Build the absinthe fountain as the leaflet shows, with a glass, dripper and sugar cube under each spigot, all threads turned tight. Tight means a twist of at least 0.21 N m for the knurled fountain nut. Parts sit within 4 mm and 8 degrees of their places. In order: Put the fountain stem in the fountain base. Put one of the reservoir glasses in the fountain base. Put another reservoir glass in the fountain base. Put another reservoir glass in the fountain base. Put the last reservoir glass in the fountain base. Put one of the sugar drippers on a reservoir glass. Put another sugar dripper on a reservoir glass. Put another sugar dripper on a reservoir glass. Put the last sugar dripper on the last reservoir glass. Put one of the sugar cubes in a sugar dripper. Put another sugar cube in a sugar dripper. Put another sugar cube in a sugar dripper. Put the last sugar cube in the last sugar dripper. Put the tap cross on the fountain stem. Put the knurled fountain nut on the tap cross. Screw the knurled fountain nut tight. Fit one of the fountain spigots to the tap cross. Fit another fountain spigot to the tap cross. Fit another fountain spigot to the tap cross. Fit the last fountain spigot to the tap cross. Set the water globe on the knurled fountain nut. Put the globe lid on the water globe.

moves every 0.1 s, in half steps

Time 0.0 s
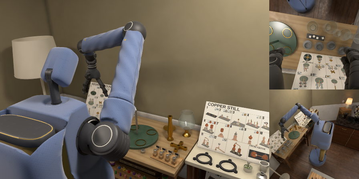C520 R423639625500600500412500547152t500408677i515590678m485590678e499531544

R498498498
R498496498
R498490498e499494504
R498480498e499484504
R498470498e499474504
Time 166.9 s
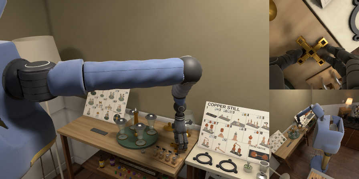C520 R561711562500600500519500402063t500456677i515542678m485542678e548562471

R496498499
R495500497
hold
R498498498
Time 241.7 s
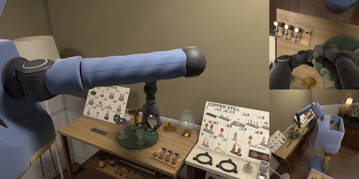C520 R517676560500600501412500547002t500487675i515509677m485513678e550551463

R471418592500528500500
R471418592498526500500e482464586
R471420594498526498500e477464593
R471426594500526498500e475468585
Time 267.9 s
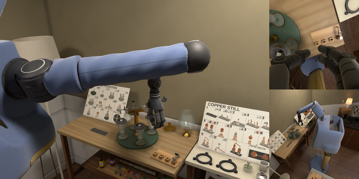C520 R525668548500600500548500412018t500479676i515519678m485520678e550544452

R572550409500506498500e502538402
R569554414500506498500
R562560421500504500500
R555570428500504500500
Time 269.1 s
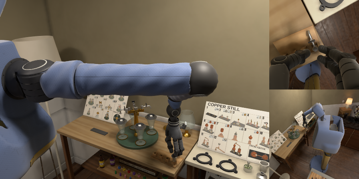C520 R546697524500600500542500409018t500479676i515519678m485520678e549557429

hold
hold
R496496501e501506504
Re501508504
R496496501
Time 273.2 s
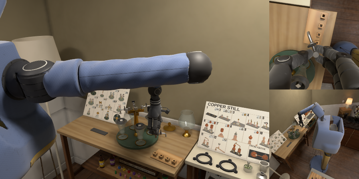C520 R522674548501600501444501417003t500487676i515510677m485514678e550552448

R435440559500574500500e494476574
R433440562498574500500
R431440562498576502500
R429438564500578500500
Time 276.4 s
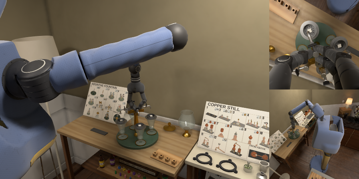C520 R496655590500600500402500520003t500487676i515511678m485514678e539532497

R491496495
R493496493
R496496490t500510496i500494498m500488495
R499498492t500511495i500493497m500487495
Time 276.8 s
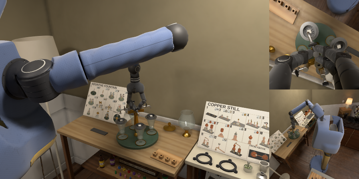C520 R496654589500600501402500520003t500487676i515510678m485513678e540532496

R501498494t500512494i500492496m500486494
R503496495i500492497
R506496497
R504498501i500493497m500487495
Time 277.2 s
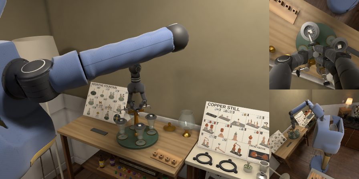C520 R497654589500600501402499520002t500487676i515510678m485513678e540532495

R503498504
R499498506
R497498505
R494496503
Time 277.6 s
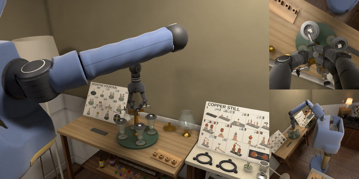C520 R497655590499600501402499520002t500487676i515510677m485513678e540532496

R494496499
R495496495
R497498494t500512495i500494498
Rt500508497i500497499m500490496
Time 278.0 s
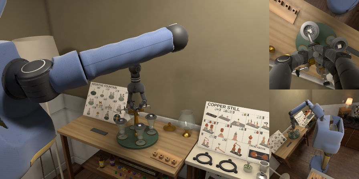C520 R497655589500600501402500520002t500487676i515510677m485513678e540532496

hold
hold
hold
hold
R495498497
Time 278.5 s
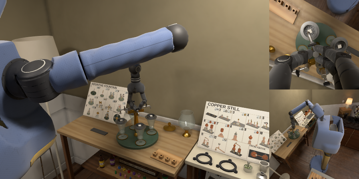C520 R497655589500600501402500520003t500486676i515510677m485513678e540532496

hold
hold
R498508498
R498520498
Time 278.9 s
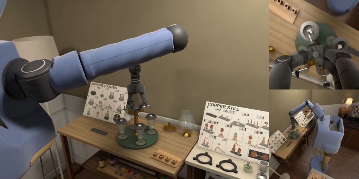C520 R497656589500600501402500520003t500486676i515510677m485513678e540533496

R498516498
R497504496t500510496i500496499m500489496
Rt500512495i500495498m500488495
Rt500513494i500494498m500487495
Rt500510496i500495498m500490496
Rt500503499i500499500m500497499
Rt500499500i500501500m500501500
Rt500498500i500503500m500502500
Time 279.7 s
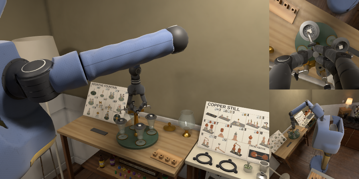C520 R497658589500600501402500520004t500486676i515510678m485514678e540534496

Rt500497500i500504500m500503500
Rt500496500i500505500m500504500
Rt500494500i500508501m500505500
Rt500496500m500504500
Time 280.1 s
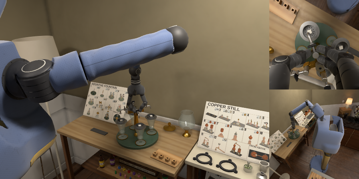C520 R497658589500600501402500520013t500481676i515515678m485519678e540534496

Rm500503499
Rm500501500
R496494501m500499500
R496478501
R498462498e496480499
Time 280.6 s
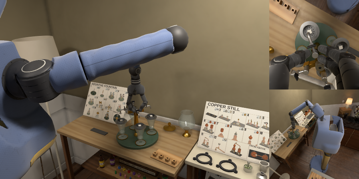C520 R497657589500600501402500520018t500479676i515519678m485520678e540534496

R497456496
R496460499
R496476499
R496490499498500498500
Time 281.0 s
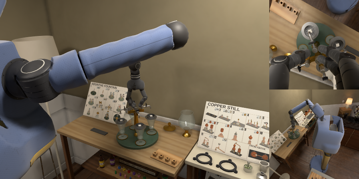C520 R496649589500600501402500520018t500479676i515519678m485520678e540529494

hold
R498498500
R500496498t500495500i500505500m500504500
R510490500t500487500i500513500m500513500
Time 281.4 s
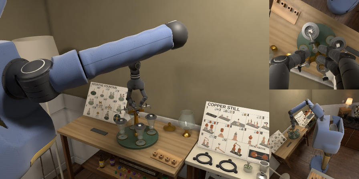C520 R497649589500600500402500520019t500478676i515520678m485520678e539529495

R525484502t500479500i500521500m500521500
R545486505t500475500i500524500m500525500
R560490506t500473500i500528500m500528500
R572492508t500479500i500522500m500522500e507500481
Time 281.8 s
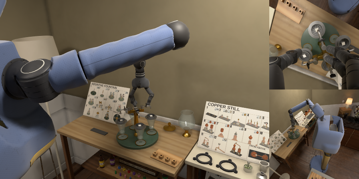C520 R506647590500600500402500520071t500452677i515545679m485546678e540529492

R579494509500500500500
R583496509
R582498507
R583498509
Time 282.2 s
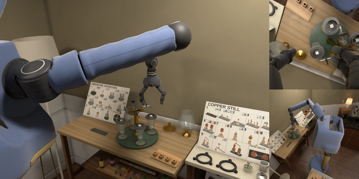C520 R525647592499600500402499520097t500440677i515559679m485559678e542530489

R583498509e500504502
R583500509e499504506
R583500509e498506511
R583502509e496506515
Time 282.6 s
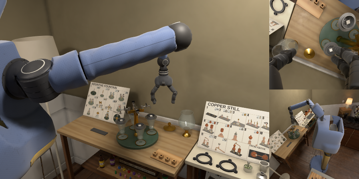C520 R541648594499600500402499520097t500439677i515559679m485559678e542530489

R583502511
R585506510
R583508509
R578510507
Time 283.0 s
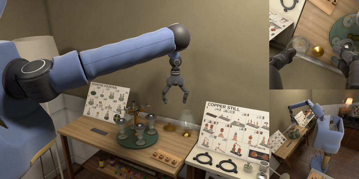C520 R562650596499600500402499520097t500439677i515559679m485559678e541532493

R574514508
R566520507
R553524503e490522536
R537528502e491524532
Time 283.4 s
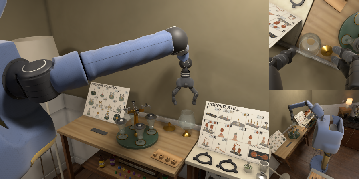C520 R577654598499600499402499520097t500439677i515559679m485559678e539536499

R521530503e492526528
R510530498e495528521
R502520498e496518515
R497510496e498516511
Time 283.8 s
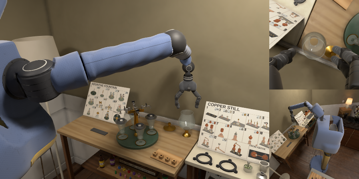C520 R581661599500600500402500520097t500439677i515559679m485559678e539539502

Re497512509
R496496499
hold
hold
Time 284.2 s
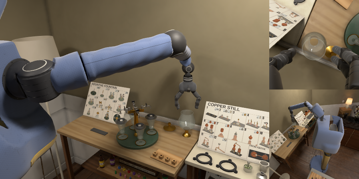C520 R580661599500600500402500520097t500439677i515559679m485559678e539539501

hold
R496518503
R497540509
R499550506
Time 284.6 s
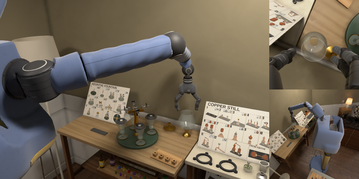C520 R580666599500600500402500520097t500439677i515559679m485559678e538542504

R498548502e497554519
R498536498e501550508
R495526495e498534511
R496508499
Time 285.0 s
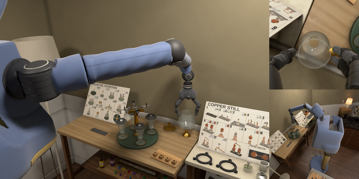C520 R581675600500600500402500520097t500439677i515559679m485559678e539549505

R496500499
R496496499
hold
Rt500506500i500497500m500496500
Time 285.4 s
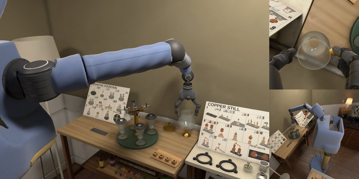C520 R581676600500600500402500520097t500439677i515559679m485559678e538549505

Ri500496500m500495500
hold
Ri500496500m500495500
Rt500501500i500496500m500495500
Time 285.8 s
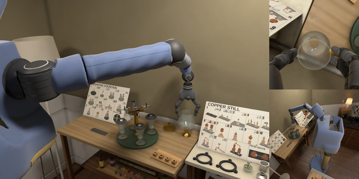C520 R581676600500600500402500520088t500445677i515556679m485555678e538549505

Rt500503500i500496500m500495500
Rt500504500i500496500m500495500
Rt500505500i500495500m500495500
Rt500499500m500499500
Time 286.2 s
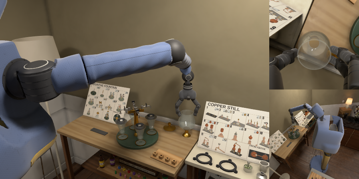C520 R581676600500600500402500520081t500447677i515551678m485550678e538549505

Rt500499500i500495500
Rt500504500i500498500m500497500
Rt500511499i500495499m500493499
Rt500517499i500491499m500489499
Rt500517498i500489499m500488499
Rt500517498i500488499m500487499
hold
R496490499
R494466499
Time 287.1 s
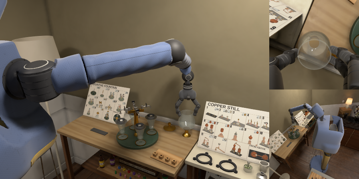C520 R581675600500600500402500520078t500449677i515549678m485549678e539549505

R490436502
R473406507
R453386510
R439378514e492446501
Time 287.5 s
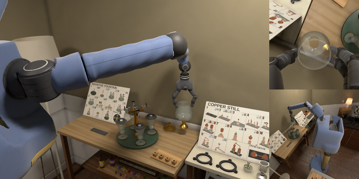C520 R576659601501600500402501520078t500449677i515549678m485549678e539541501

R432380517e489448506
R426386520e486452512
R424390521e483454519
R420392521e481452519
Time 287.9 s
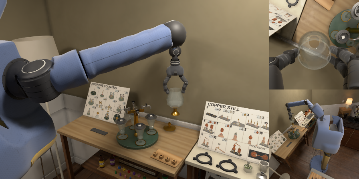C520 R559633606501600501402501520078t500449677i515549678m485549678e538529499

R416396518e481454519
R409396515e481456517
R405402512e479454518
R398412507e476446514
